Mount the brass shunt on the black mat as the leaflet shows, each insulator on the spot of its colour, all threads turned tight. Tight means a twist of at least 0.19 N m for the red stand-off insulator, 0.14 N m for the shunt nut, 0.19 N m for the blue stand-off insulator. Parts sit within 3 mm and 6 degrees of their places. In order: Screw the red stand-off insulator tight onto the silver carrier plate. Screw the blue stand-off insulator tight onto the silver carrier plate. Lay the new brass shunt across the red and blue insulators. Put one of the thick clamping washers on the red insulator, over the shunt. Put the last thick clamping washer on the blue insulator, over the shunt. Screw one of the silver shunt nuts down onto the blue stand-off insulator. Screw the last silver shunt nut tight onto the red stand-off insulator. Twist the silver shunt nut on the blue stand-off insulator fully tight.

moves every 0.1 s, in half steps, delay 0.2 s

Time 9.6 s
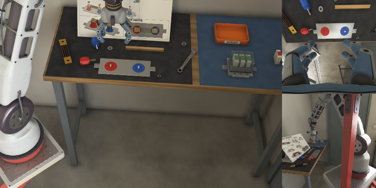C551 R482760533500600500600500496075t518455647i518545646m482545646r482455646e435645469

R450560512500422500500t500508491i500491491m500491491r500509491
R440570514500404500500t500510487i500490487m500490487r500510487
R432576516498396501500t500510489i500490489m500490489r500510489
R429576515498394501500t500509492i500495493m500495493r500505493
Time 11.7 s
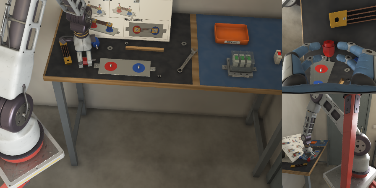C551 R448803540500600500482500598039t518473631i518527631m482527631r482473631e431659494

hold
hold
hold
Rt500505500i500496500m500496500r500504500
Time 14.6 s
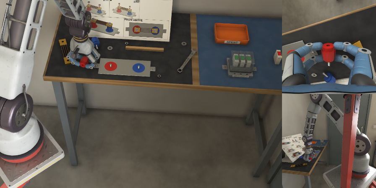C551 R448805537500600500403500525023t518479630i518518630m482518630r482480631e432659494

R500508500500500500500
R500506500t500503499i500495498m500495498r500506498
Rt500500499i500499500m500499500r500501500
Rt500499500i500501500m500501500r500499500
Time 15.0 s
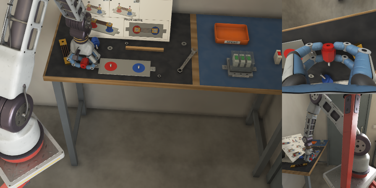C551 R448807537500600500402500521023t518479630i518518630m482518630r482480631e432660495

hold
Rt500499500i500501500m500501500
Rt500499500m500501500r500499500
Rt500494501i500505500m500505500r500495500
Ri500507500m500507500r500494500
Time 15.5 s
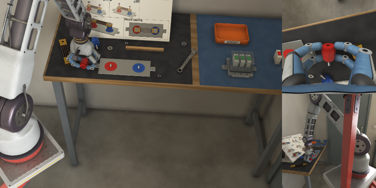C551 R448807537500600500402500521026t518478630i518520630m482520630r482478631e432660495

Rt500497500i500507500r500495499
Rt500501500i500503500m500503500r500499500
hold
Ri500499500m500499500r500501500
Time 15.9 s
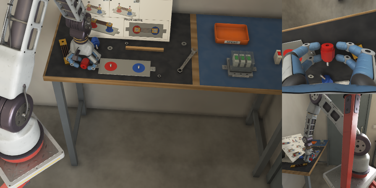C551 R448807537500600500402500521037t518472631i518526631m482526630r482473631e432660495

hold
hold
hold
hold
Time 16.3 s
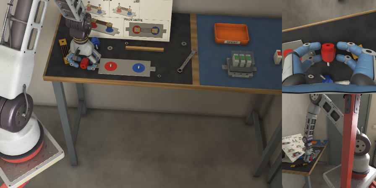C551 R448807537500600500402500521036t518474631i518526631m482526630r482474631e432661495

R501482506t500502500i500498500m500498500r500502500
R504466516t500504500i500495500m500495500r500505500
R508464538t500504500i500495500r500505500
R512476556t500498500i500495500m500495500r500505500
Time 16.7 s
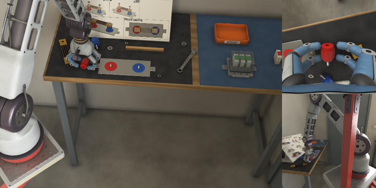C551 R448807537500600500402500521036t518474631i518526631m482526630r482474631e432660495

R512488556t500499500i500499500m500499500r500501500
R508498543t500502498i500496498m500496498r500504498
R504502522t500501500i500499500m500499500r500501500
R502502508t500504500i500498500m500498500r500502500
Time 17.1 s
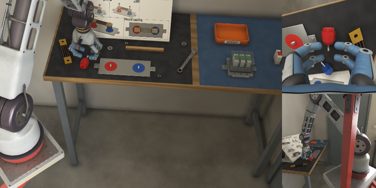C551 R450800547500600500402500521029t518475631i518521631m482520630r482479631e431660495

Rt500501500
Rt500504498i500495498m500495498r500505498
Rt500502500i500499500m500500501r500501500
Rt500502500i500498499m500498499r500502499
